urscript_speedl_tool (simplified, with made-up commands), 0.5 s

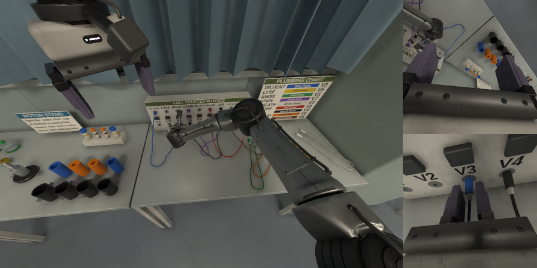R -127 543 552, -8 45 89, 100 0 9, 20. L -143 127 207, 0 100 0, -76 0 -65, 94. Base. Camera 605, 0 74 67, 100 0 0

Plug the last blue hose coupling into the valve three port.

right: speedl(in_tool([0.000, 0.000, -0.001, 0.00, 0.00, 0.00]), a=5)
right: rq_move(254)
left: speedl(in_tool([0.000, 0.000, 0.000, 0.00, 0.00, 0.00]), a=5)
left: rq_move(0)
set_base([0.000, 0.000, 0.000])
